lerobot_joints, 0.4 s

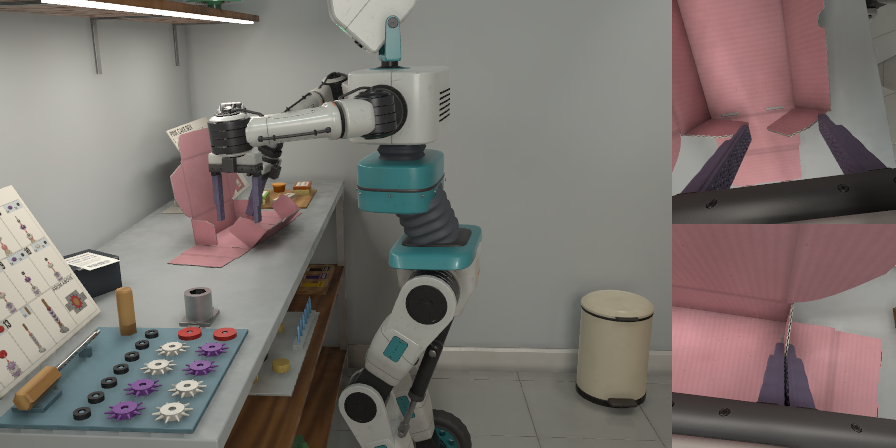R joints 94 30 -110 105 67 -67 82, 519 -115 41, 37 0 -93, -1 -100 0, 2. L joints 84 37 -85 106 86 -92 -22, 436 138 90, 0 0 -100, -100 0 0, 92. Torso joints 338. Base. Camera -322 1683 512, 30 -92 -25, -95 -30 -3
{"right_j1.pos": 94.3, "right_j2.pos": 30.4, "right_j3.pos": -110.1, "right_j4.pos": 104.6, "right_j5.pos": 66.8, "right_j6.pos": -67.3, "right_j7.pos": 82.1, "right_grip.pos": 1, "left_j1.pos": 84.3, "left_j2.pos": 36.6, "left_j3.pos": -85.4, "left_j4.pos": 105.6, "left_j5.pos": 86.0, "left_j6.pos": -92.4, "left_j7.pos": -21.5, "left_grip.pos": 72, "t1.pos": 337.7, "forward.pos": 0.0, "left.pos": 0.0, "turn_left.pos": 0.0}

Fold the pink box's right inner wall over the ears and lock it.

{"right_j1.pos": 94.2, "right_j2.pos": 29.8, "right_j3.pos": -110.4, "right_j4.pos": 103.3, "right_j5.pos": 68.6, "right_j6.pos": -66.8, "right_j7.pos": 80.5, "right_grip.pos": 0, "left_j1.pos": 83.9, "left_j2.pos": 32.2, "left_j3.pos": -85.8, "left_j4.pos": 93.3, "left_j5.pos": 85.0, "left_j6.pos": -91.2, "left_j7.pos": -29.4, "left_grip.pos": 72, "t1.pos": 337.0, "forward.pos": -0.1, "left.pos": 0.0, "turn_left.pos": 0.0}
